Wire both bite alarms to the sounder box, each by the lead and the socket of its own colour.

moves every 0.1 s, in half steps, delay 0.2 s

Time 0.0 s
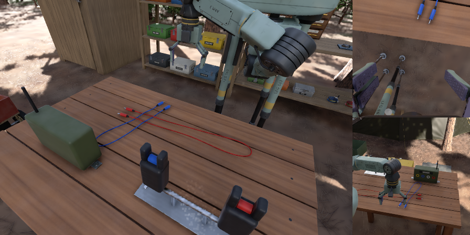C540 R514572426500600500407500536120e573538364

hold
B504499500
B515496500
B530491500
B544487500
B552485500
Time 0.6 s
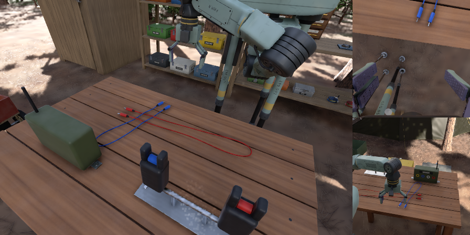C540 R510572421500600499407500536120e569538359

B556484500
B555485501
B550486501
B540489500
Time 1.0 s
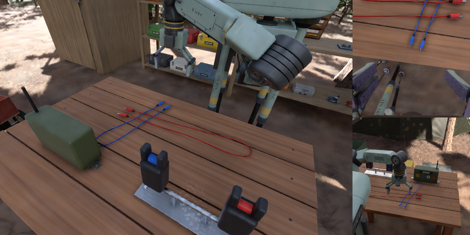C540 R497572405500600500407500536120e559538345

B528492500
B512496500
hold
hold
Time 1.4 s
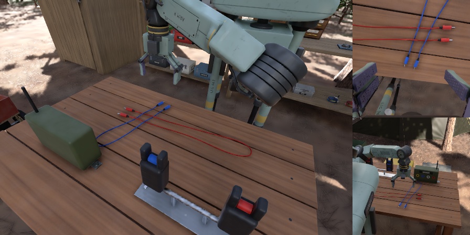C540 R487573391501600500407500536120e548538330

hold
hold
hold
hold
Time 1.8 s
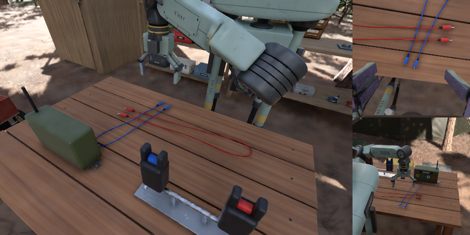C540 R488572392500600500407500536120e547538329

R483512495500516500460
R466524487500534500460
R457532485499550501460
R454532485499560501460e465538497
R454532485499568501460e477520501
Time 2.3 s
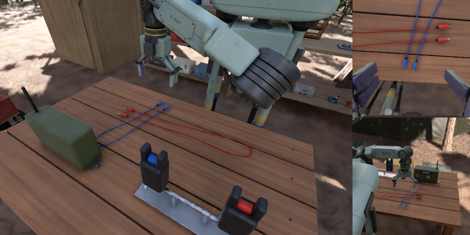C540 R483576390500600500414500551114e542544328

R454532485499572501460e483514501
R454532485499576504460e486508503
R454532485499578504460e483518501
R455530483499578504460e482520502
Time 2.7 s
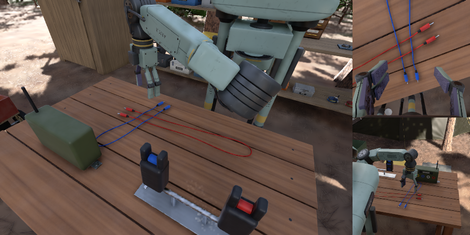C540 R473583387499600500449500586080e537547329

R453532483499576501460e483512503
R453532483499570501466e482518502
R455530483500562503500e477530501
R458532486500554503500e477534501
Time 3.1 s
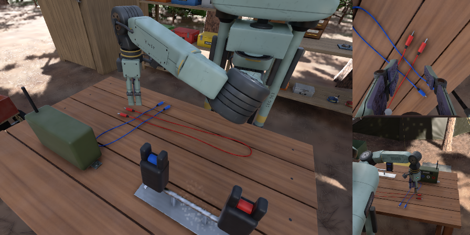C540 R464589383498600500502500600043e533551329

R463528487500542503500
R479516494499522501500
R491504497
hold
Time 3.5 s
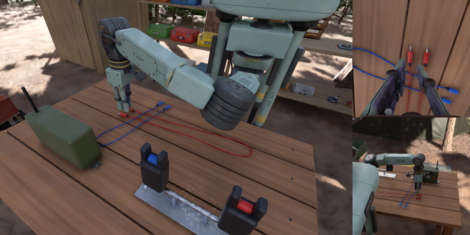C540 R455595380497600501537500593023e529557330

hold
hold
hold
R501518501503498500500
R501536501
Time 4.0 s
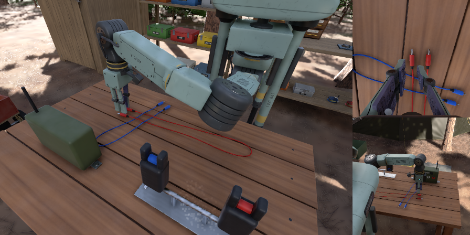C540 R455595380497600501537500593023e529557330

R503542500
R501534501500498500500
R501524501
R500516500
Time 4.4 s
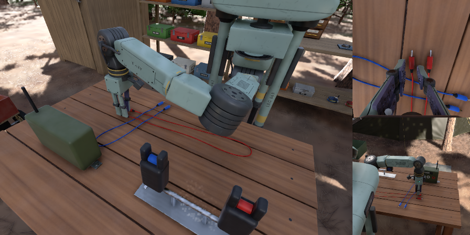C540 R455602380497600502537499593023e530561328

R499510499
hold
hold
R500502500500500500477
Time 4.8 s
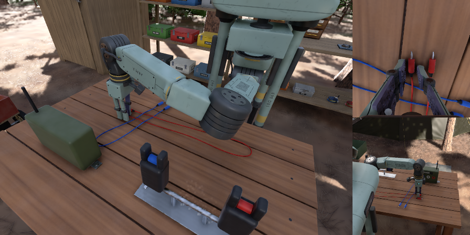C540 R455605380497600502536499593023e530562328

hold
hold
R500500503
hold
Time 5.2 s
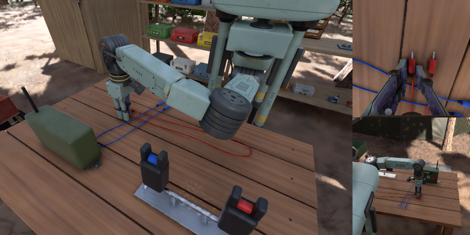C540 R455605380497600502536500593013e530562328

hold
hold
hold
hold
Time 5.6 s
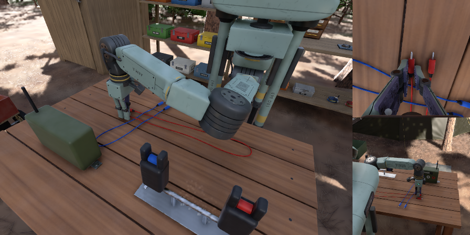C540 R455605380497600502536499593011e530562328

hold
R494482497500496500500
R488466495500490500500
R475464488500474500500
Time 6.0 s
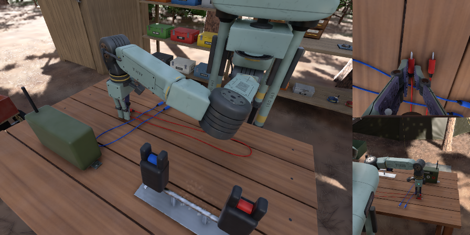C540 R455604380497600502535499594010e529561328

R461474483500458500500
R447482478500440500500
R441484475500428500500
R440486474500424500500
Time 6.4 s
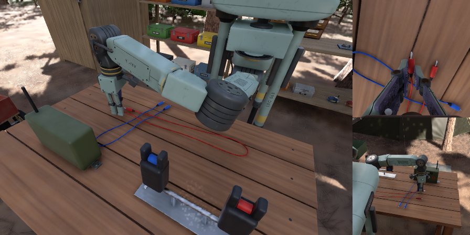C540 R449598378497600501513499599010e527557331

R438488473500420500500
R438490475499420501500
R440488474499422501500
R440486474499428501500
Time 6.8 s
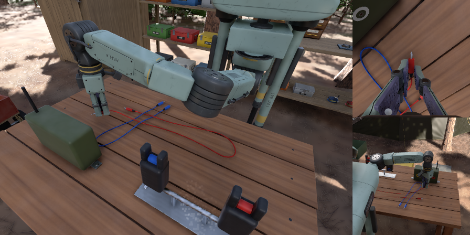C540 R434595371497600500451499587010e518552338

R443488477500436500500
R448490479499450501500
R458492483499464501500
R477494490499482501500
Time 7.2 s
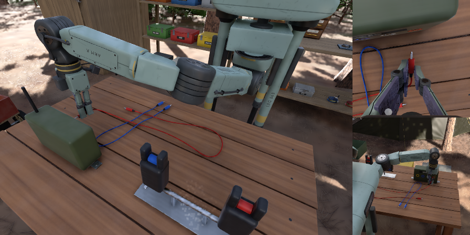C540 R423593367498600499419499558010e511551345

hold
hold
hold
hold
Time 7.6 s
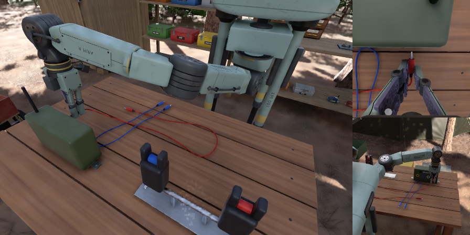C540 R419592365498600498413499548010e507550349

R496500496
R493502493499498499500
R491502492
R491500492
R493500490
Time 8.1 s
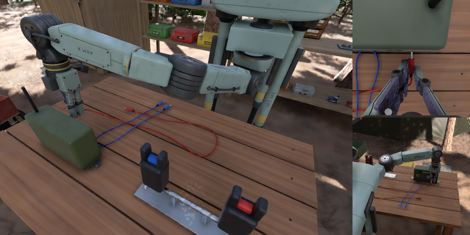C540 R419592364498600498412499548010e507550350

R494500492
R494500492
R494500489
R494500489
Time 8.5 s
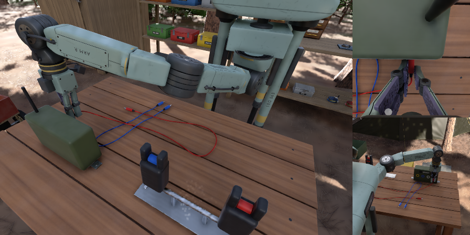C540 R417592362498600497412500548010e505550352

R491502486
R492502488
R492502488
R491502486
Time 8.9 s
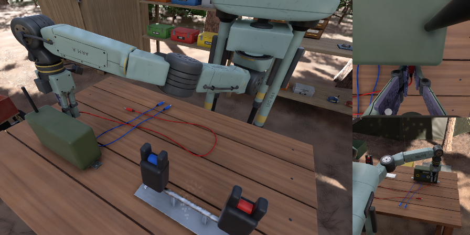C540 R416591360499600497412500548010e504551353

R489504482
R489504482
R491504483
hold
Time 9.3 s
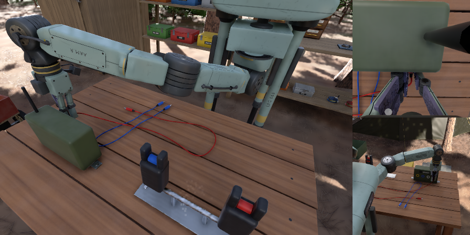C540 R415591359499600498412500548010e503551354

R491504483
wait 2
R495504493
R500504500
R501502501
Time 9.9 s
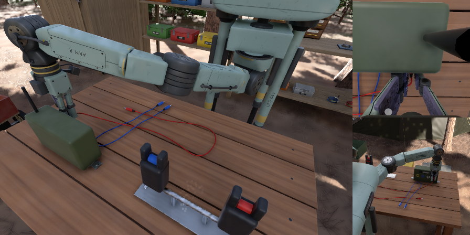C540 R415591359500600498412500548010e503551354

R501502501
hold
hold
R500502500501500499519
hold
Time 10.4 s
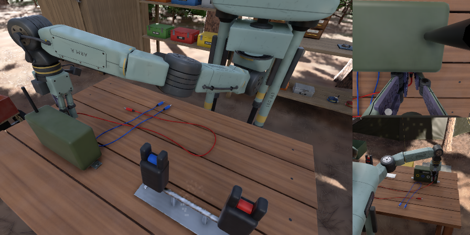C540 R415592359498600497412500548010e504551353

hold
hold
hold
hold
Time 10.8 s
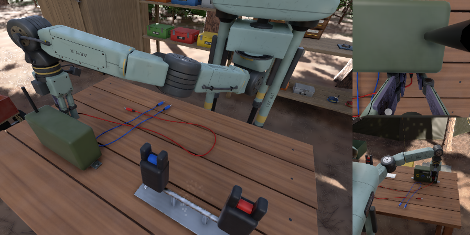C540 R415592359499600498412500548024e504551353

hold
hold
R501484501500496500500
R507470504500488500500
R520470513499474501500
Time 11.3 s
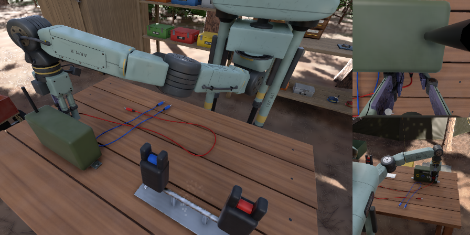C540 R415592359499600498412500548030e504551353

R536482520500458500500
R549488526500442500500
R558490532500430500500
R561494534501424499500
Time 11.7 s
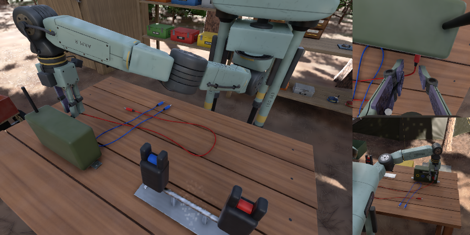C540 R421586362499600497403500525030e507548351

R562498536501420499500
R562502536501418499500
R561504534501420499500
R559508536501420499500
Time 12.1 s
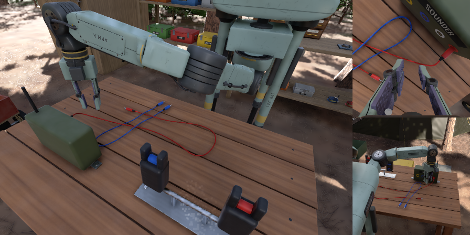C540 R433585370500600496405499470030e516543344

R559510536501420499500e532498478
R561510534501420499500e532502478
R559510533503420500500e529512475
R559510536503420500500e529506478
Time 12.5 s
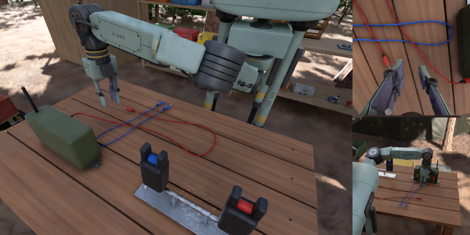C540 R446587377502600497437499422030e524539340

R559512536501418499500e523514478
R561512534501420499500e525506482
R564514537501418499500e528506482
R567514537501418499500e529504483
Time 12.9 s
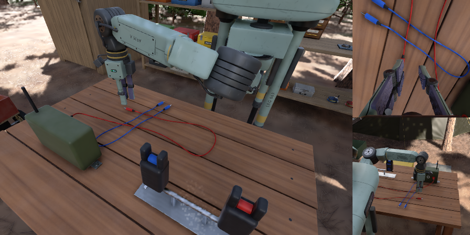C540 R460590386503600500497500400030e532541334

R567514540501420499500e525510482
R569514540501424499500e525508485
R567512540503434497500e521510486
R559510536503448497500e512516487
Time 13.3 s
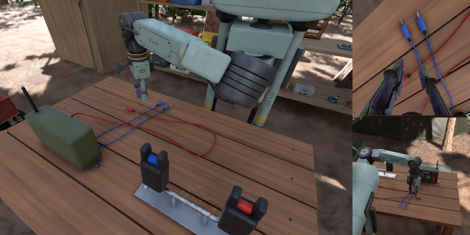C540 R475593394502600501553500415030e538542331

R551508528501460499500e511508491
R529504516501478499500
hold
R500500500
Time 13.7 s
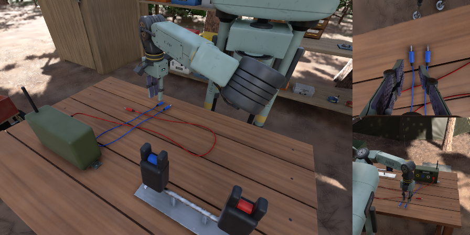C540 R485595400502600503575500433030e540544329

hold
R500504500
R499520501
R500536503
